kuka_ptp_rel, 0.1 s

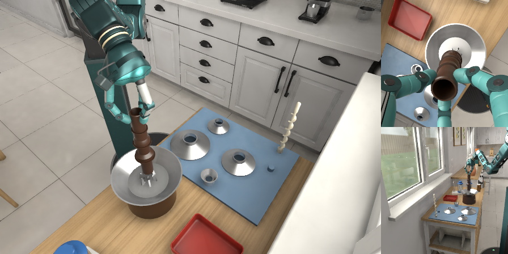R joints 106 36 91 35 -87 137, 1 -548 373, 4 -21 -98, -58 79 -19, 27, tips 0 -20 152, 19 11 152, -19 11 152. Torso joints 835. Base. Camera 29 -981 750, 16 69 -71, 98 -22 0

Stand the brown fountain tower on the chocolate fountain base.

PTP_REL {A1 0.16, A2 -0.09, A3 -0.54, A4 0.12, A5 0.29, A6 -0.37}
GRIP(11.5)
